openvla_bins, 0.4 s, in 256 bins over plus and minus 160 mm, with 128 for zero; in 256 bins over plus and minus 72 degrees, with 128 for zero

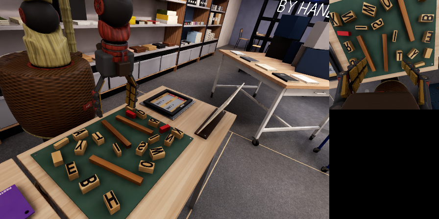R -157 -8 529, -16 81 56, -70 31 -64, 99. Base. Camera 411, 12 -84 -53

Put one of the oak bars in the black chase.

120 158 145 125 129 126 87 128 128 128
